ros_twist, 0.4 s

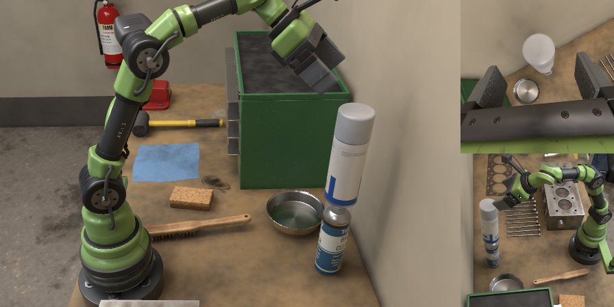R 404 57 472, 71 -26 -66, -35 -94 0, 94. Camera 218 -594 748, 2 83 -56, 100 -3 0

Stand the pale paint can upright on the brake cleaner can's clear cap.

finished: true
